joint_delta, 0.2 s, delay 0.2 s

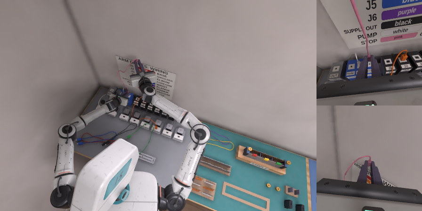R joints 124 24 -108 83 -134 39 77, 726 -42 529, 95 29 -14, 29 -96 0, 11. L joints 88 18 -108 60 -125 26 52, 776 64 141, 77 -29 -57, -35 -94 0, 11. Torso joints 388. Base. Camera 4 -145 1274, 51 -2 -86, 1 -100 3

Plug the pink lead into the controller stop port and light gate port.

R500500500500501500499489 L497502499494513492488489 B500500500
